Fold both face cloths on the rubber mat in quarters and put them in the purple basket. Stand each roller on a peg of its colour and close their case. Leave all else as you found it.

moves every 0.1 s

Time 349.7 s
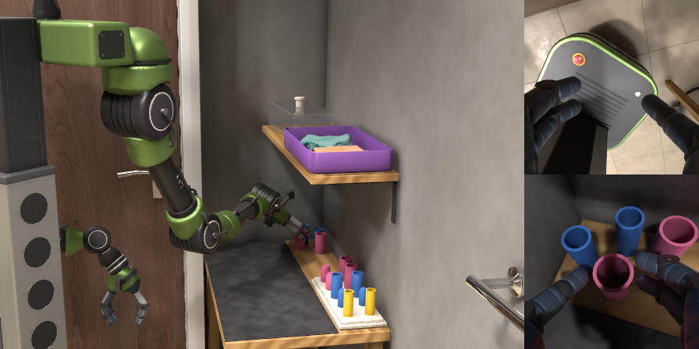C514 R529673751565567536549500413043t500469645i512529647m488529646e459634640 L406710676500600500598500481055t500537645i512464647m488464646e308638652

hold
Rt500505500i500495500
R499499499t500505500i500495500m500495500
Rt500505500i500495500
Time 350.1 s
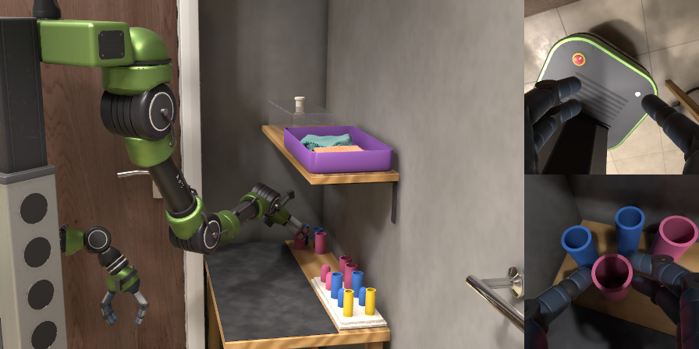C514 R529672751565567536549500413031t500475645i512524647m488524646e459634640 L406710676500600500598500481055t500537645i512464647m488464646e308638652

Rt500505500i500495500m500495500
Rt500499500i500495500m500501500
Rt500503499i500498499m500498499
Rt500507498i500496499m500495499
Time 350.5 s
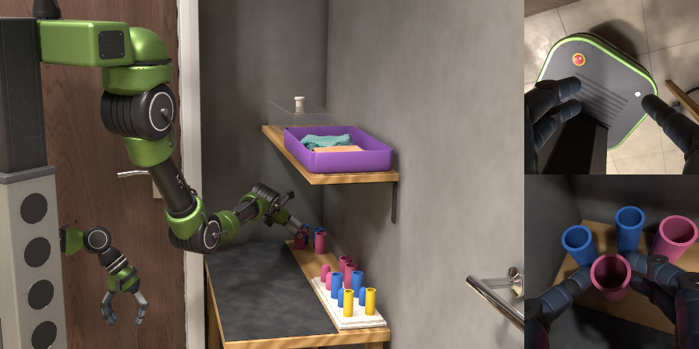C514 R529672750565567536549500413028t500476646i512521647m488523646e459634640 L406710676500600500598500481055t500537645i512464647m488464646e308638652

Rt500510497i500495498m500493498
Ri500494498
Rt500509497i500493498m500493498
hold
hold
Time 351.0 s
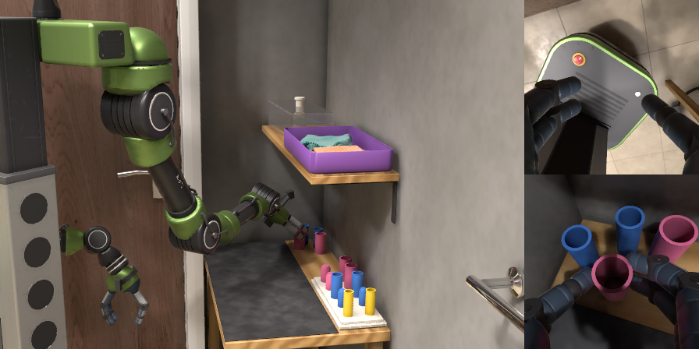C514 R529672750565567536549500413026t500478645i512521647m488523646e459634640 L406710676500600500598500481055t500537645i512464647m488464646e308638652

R500496499
R501492499
R501485499499500501500
R502478498
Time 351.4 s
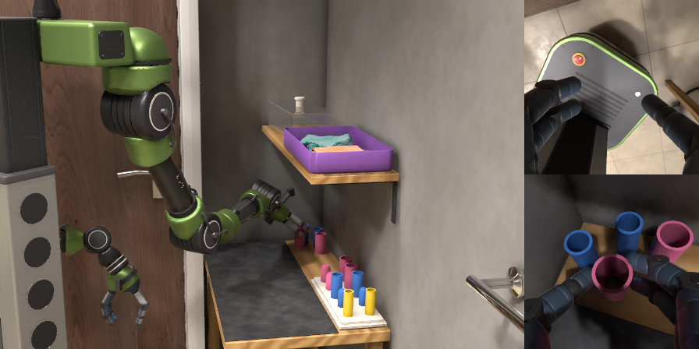C514 R529670750564568536549500413026t500478645i512521647m488523646e459634640 L406710676500600500598500481055t500537645i512464647m488464646e308638652

R502471493497503501500
R503468485496506502500
R504470475495509502500
R506475467496512502500
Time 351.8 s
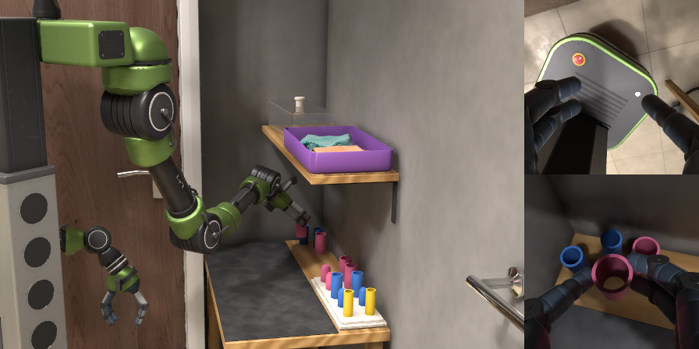C514 R530660745565570528543497410026t500478645i512521647m488523646e459634640 L406710676500600500598500481055t500537645i512464647m488464646e308638652

R506480461497514502500
R507484459499515502500
R507486458499515501500
R507489457500515500500
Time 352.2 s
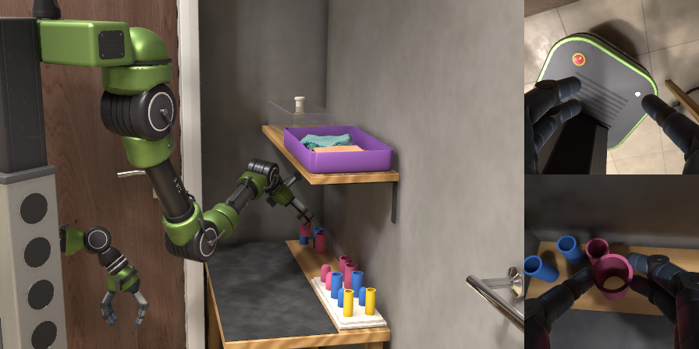C514 R533654731567572516527496404026t500478645i512521647m488523646e457637635 L406710676500600500598500481055t500537645i512464647m488464646e308638652

R507490457500515500500
R507491457500515500500
R507492457500515499500
R507493456500515499500
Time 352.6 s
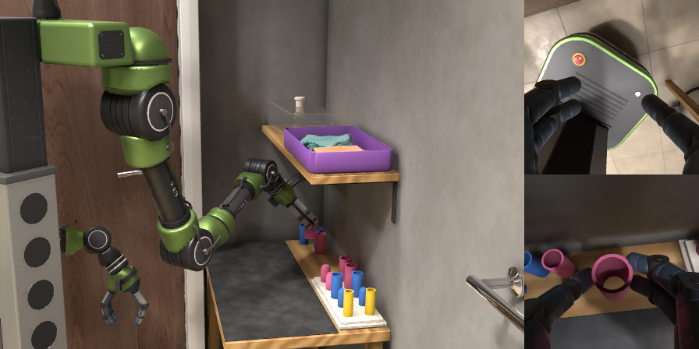C514 R535652716569572504510496401026t500478645i512521647m488523646e455640629 L406710676500600500598500481055t500537645i512464647m488464646e308638652

R506494456501515498500
R507495456501515498500
R507496456501515497500
R507497456501515497500
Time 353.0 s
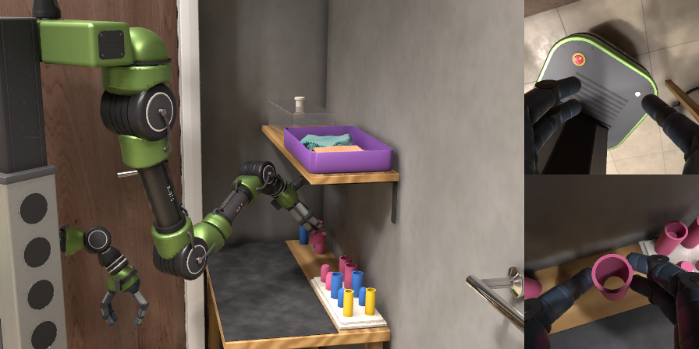C514 R537650700571570493492498400026t500478645i512521647m488523646e451643622 L406710676500600500598500481055t500537645i512464647m488464646e308638652

R507498456500515497500
R507498456500515497500
R507499456500515497500
R507499457500515498500
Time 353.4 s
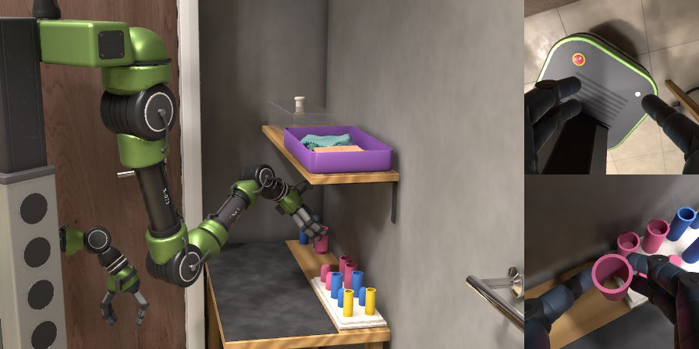C514 R540650685571568481475499403026t500478645i512521647m488523646e448645616 L406710676500600500598500481055t500537645i512464647m488464646e308638652

R507500457500516499500
R508499457500516500500
R507500459500515501500
R507501462500513501500
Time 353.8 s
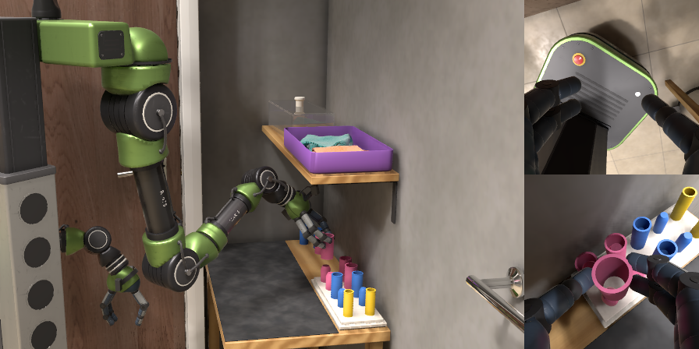C514 R542650671566569469458499409026t500478645i512521647m488523646e447646612 L406710676500600500598500481055t500537645i512464647m488464646e308638652

R505505469499510500500
R503509477499508500500
R502510485
R501508491500504500500
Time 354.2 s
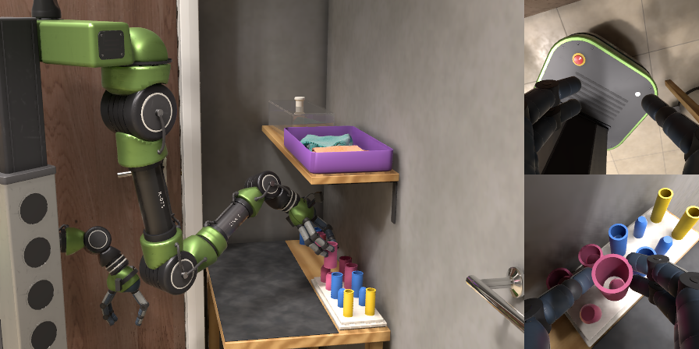C514 R544653663562569463450498413026t500478645i512521647m488523646e446646610 L406710676500600500598500481055t500537645i512464647m488464646e308638652

hold
hold
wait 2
R499501499
R500504498
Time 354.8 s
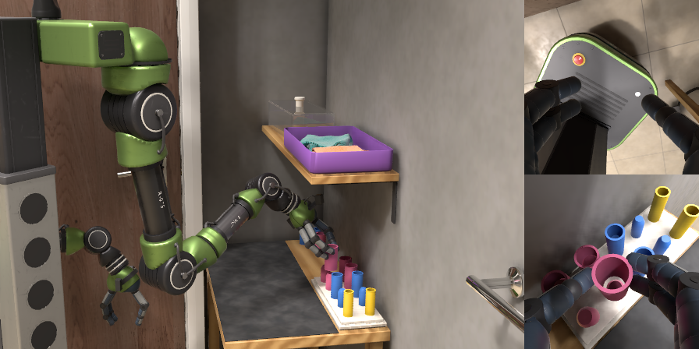C514 R544654662562569462449498414026t500478645i512521647m488523646e446646609 L406710676500600500598500481055t500537645i512464647m488464646e308638652

R500509498
R500512498500500501500
R499515499
R499517499t500507498i500492497m500492498
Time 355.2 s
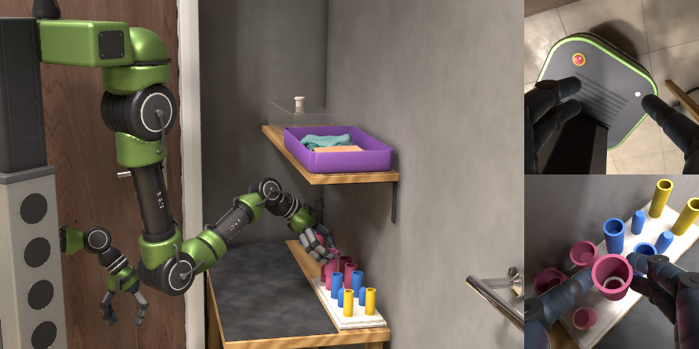C514 R544658662561569462449498414026t500478645i512521647m488523646e445646608 L406710676500600500598500481055t500537645i512464647m488464646e308638652

R499517499
R499517499
R499516499
R499514499
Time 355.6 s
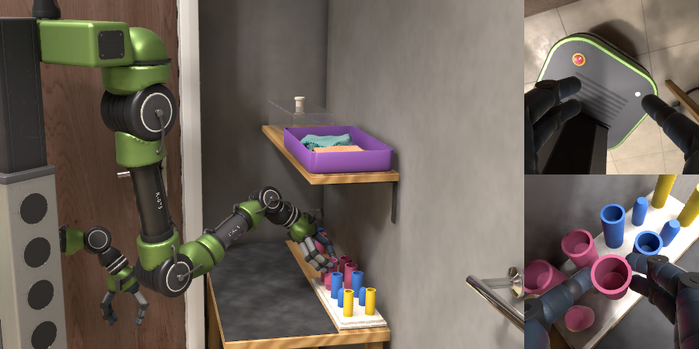C514 R544664662561569462449498414026t500477645i512520646m488522646e444647607 L406710676500600500598500481055t500537645i512464647m488464646e308638652

R499510499
R500506500
R500503500
hold
